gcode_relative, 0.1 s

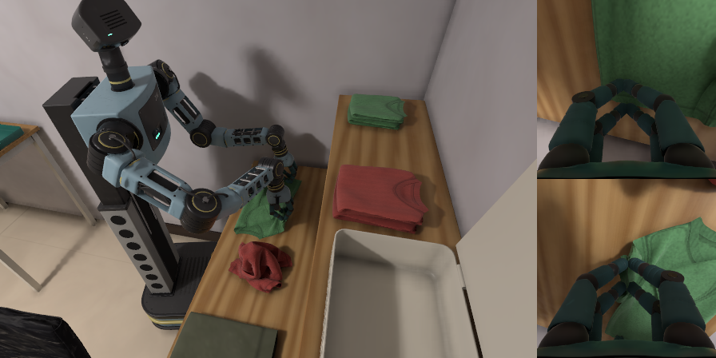R 523 -112 66, 18 -5 -98, -98 3 -19, 0, tips 18 -5 132, 19 10 132, -19 7 132, -19 -8 133. L 559 118 35, 25 -7 -97, -93 25 -26, 0, tips 19 1 130, 19 -8 132, -19 -4 132, -19 5 131. Base. Camera 494 -855 921, -2 74 -67, 100 -1 -5

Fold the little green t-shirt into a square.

T1 G91 G1 X-7.1 Y2.4 Z1.3 A-0.3 B-1.7 C-2.4 S0.0
T2 G91 G1 X-1.5 Y0.3 Z-0.2 A-0.5 B-1.8 C0.0 S0.0
T2 M100 (thumb) 0.0 1.4 0.1
T2 M100 (index) 0.0 -1.5 0.0
T2 M100 (middle) 0.0 -1.7 0.1
T2 M100 (ring) 0.0 1.2 0.1
